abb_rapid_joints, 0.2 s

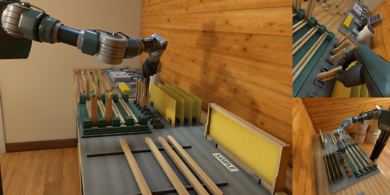R joints 72 38 -72 72 101 -65 -49, 627 -108 1047, 0 0 -100, 26 97 0, 4, tips 15 36 124, 23 56 125, 7 56 125, -10 40 62, -21 40 55. Torso joints 821. Base. Camera -58 -1281 1323, 49 84 -25, 87 -50 3
MoveAbsJ [71.7,38.2,-71.8,72.1,101.3,-65.4,-49.2], vmax, fine, tool0;
g_MoveTo 4.3;
Set_thumb [15.4,36.4,124.2];
Set_index [23.5,55.8,125.1];
Set_middle [6.8,55.5,125.4];
Set_ring [-9.5,40.2,61.9];
Set_little [-20.8,39.8,55.4];
Set_torso [821.0];
Set_base [0.0,0.0,0.0];

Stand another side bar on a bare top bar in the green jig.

MoveAbsJ [72.7,36.7,-73.3,77.5,98.7,-63.4,-41.7], vmax, fine, tool0;
g_MoveTo 0.0;
Set_thumb [17.0,53.6,117.8];
Set_index [21.8,47.5,121.8];
Set_middle [6.0,46.5,121.3];
Set_ring [-9.5,40.2,58.9];
Set_little [-20.8,39.8,53.4];
